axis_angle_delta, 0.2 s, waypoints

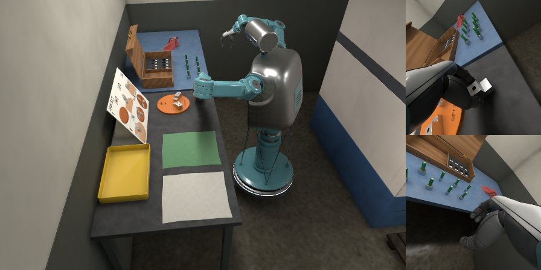R 500 -327 169, 1 0 -100, 100 1 1, 52, tips 15 13 124, 21 80 125, 4 80 125. L 465 179 34, 0 -1 -100, -82 57 0, 23, tips 15 -27 125, 21 -64 125, 4 -65 125. Base. Camera -285 1509 1089, 35 -65 -67, -88 -47 -1

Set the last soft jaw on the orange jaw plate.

right position: 0.0 0.0 0.0; gripper: 5.2; thumb: -0.1 0.0 0.0; index: 0.0 0.0 0.0; middle: 0.0 0.0 0.0
left position: 0.9 0.7 3.9; rotation: 0.38 -0.43 -0.82 1.2; gripper: 0.9; thumb: 0.2 -1.7 -0.5; index: -0.1 1.1 -0.4; middle: 0.0 0.5 -0.2
base: 0.0 0.0 0.0
